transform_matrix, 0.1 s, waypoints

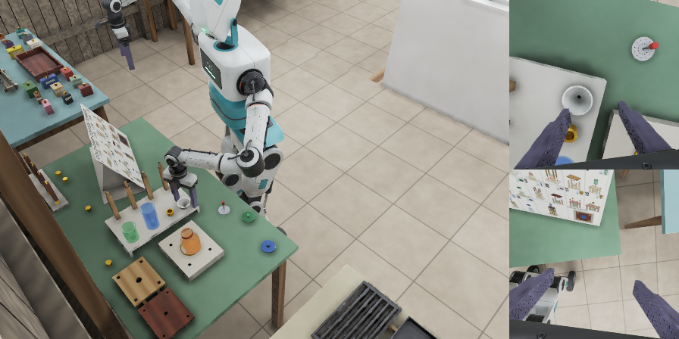R 410 -368 1145, 0 0 -100, 0 -100 0, 128. L 422 279 822, -1 0 -100, -59 81 1, 77. Base. Camera 642 1389 2112, -31 -63 -72, -89 46 -3
right matrix: 1.000 -0.001 0.000 0.410 -0.001 -1.000 0.000 -0.368 0.000 0.000 -1.000 1.145; gripper: 0.128
left matrix: -0.806 -0.591 -0.008 0.422 -0.591 0.806 0.003 0.279 0.004 0.007 -1.000 0.822; gripper: 0.077
base: 0.000 0.000 0.000

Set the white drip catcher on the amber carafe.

left matrix: -0.877 -0.480 -0.005 0.413 -0.480 0.878 -0.001 0.245 0.005 0.001 -1.000 0.812
